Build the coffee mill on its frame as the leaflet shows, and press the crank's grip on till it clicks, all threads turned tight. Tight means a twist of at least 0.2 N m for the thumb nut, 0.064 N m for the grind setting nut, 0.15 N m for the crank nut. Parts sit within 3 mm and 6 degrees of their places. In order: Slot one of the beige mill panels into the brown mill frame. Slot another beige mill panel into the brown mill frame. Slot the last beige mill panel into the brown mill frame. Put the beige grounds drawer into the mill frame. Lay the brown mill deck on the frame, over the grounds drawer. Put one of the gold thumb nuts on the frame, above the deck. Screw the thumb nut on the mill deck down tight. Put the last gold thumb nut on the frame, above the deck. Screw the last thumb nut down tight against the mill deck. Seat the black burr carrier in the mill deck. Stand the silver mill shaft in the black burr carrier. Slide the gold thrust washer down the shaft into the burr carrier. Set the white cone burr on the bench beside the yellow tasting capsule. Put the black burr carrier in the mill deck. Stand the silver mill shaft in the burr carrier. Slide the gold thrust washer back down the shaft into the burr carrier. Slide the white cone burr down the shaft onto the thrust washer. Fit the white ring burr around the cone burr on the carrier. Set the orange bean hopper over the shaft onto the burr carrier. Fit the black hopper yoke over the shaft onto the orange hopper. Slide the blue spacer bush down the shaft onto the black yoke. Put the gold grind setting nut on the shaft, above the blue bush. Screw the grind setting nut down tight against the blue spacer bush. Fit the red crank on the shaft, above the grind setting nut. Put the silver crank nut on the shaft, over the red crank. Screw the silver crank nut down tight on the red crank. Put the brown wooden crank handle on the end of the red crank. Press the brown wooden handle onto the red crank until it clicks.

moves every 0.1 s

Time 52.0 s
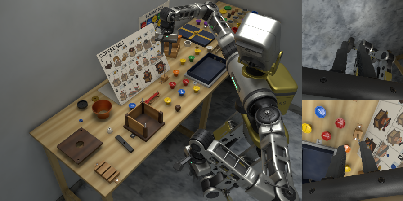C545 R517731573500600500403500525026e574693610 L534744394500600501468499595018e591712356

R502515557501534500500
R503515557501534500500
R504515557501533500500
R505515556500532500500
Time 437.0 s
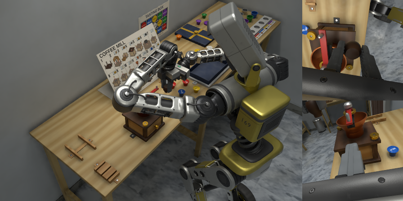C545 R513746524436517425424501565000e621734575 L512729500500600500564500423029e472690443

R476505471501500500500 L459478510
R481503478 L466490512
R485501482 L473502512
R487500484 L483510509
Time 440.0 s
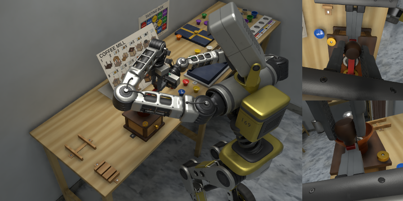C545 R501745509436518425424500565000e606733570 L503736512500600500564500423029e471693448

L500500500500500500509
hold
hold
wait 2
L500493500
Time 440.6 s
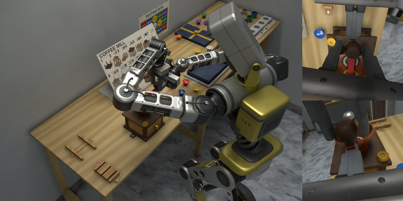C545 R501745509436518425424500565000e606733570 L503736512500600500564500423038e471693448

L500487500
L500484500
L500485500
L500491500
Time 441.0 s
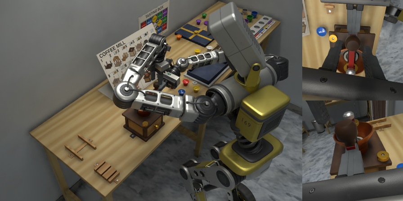C545 R501745509436518425424500565000e606733570 L503729512500600500564500423038e472691449

L500497500
hold
L500500500500500500462
hold
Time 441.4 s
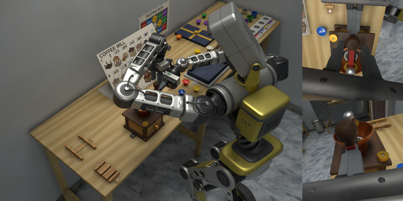C545 R501745509436518425424500565000e606733570 L503729512500600500564500423015e472691449

hold
hold
hold
L500503500
L500507500
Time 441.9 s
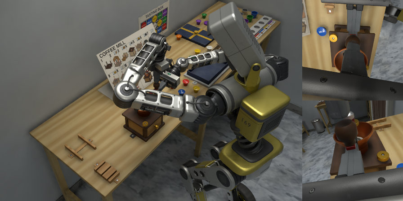C545 R501745509436518425424500565000e606733570 L503729512500600500564500423000e472691449

R500499500 L500508500
R500498500 L500506500
R500496500 L500506500
R500495500 L500508499
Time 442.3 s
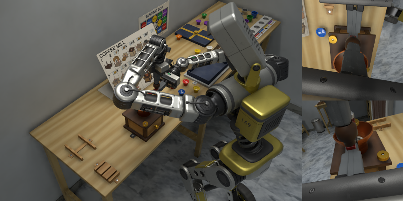C545 R501745510436518425424500565000e606732570 L503731512500600500564500423000e471692449

R500493500 L499511499
R499492500 L499513499
hold
hold
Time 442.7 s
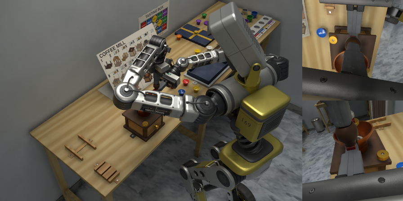C545 R501745510436519425424500565000e605732571 L503732512500600501564501423000e471692449

R499493498 L499509498
R498495497 L498507496
R497496497 L498506496
R498498497 L498504497
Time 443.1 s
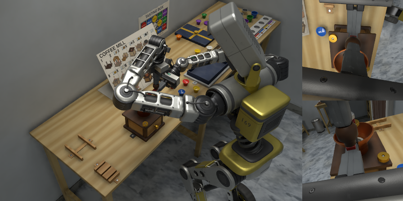C545 R501744509436518425424500565000e605732570 L502731511500600500564500423000e471692448

R499500498 L499501498
R499502499 L500497499
L500492500e502493501
L500489500
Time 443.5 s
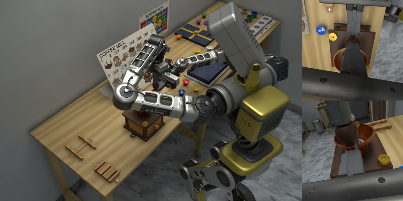C545 R500744508436517425424500565000e604732570 L502729511500600500564500423000e472691448

R501504501500500500500 L500492500
L500497500
L500499500
hold
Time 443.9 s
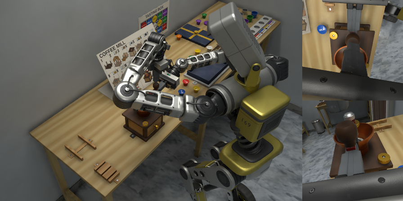C545 R500745508436517425424500565000e605733570 L502727511500600500564500423000e472690448

hold
hold
R500501500 L500494500
L500487500
R500502499 L501482500
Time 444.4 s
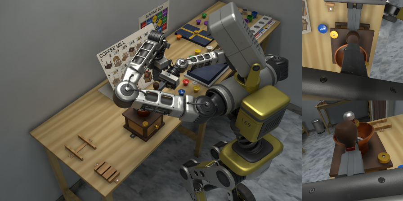C545 R500745508436517425424500565000e605733570 L502724511500600500564500423000e472689448

L503479500
R499502500 L510478500
R500502501 L518479499
R503502503 L529482498
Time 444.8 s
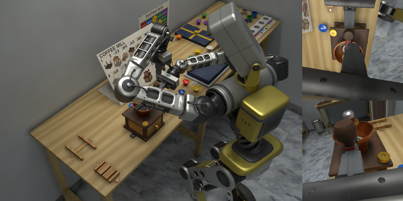C545 R500746508436517425424500565000e605734569 L506715511500600500564500423000e474684451

R506503507 L537486497500500500540
R513502516 L538493498500500500540e508484514
R521501525500500500540 L534500498500500499540e508486513
R525500531500500500540 L526506498500500499540
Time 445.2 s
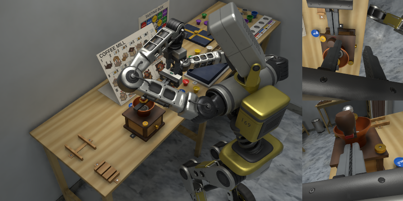C545 R506747515436517425424500565018e611735572 L522712509500600500564500423040e477678457

R526499532500500500540 L516509499500500500540
R522499527500500500540 L507507500500500500523
R516499519500500500532e518497506
R509500509e509496504
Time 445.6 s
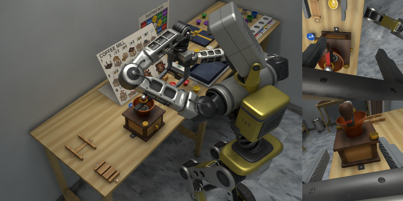C545 R516746526436517425424500565090e623734575 L526714509500600500564500423091e478677459

R503500503
hold
hold
hold
L491500497500498500500
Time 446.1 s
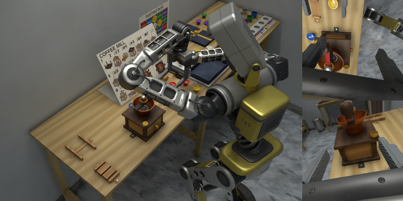C545 R516746527436518425424500565090e623734576 L526714509500600500564500423091e478677459

L481500494500497500500
L468501490500496500500
L458502488500494500500
L452502486500493500500
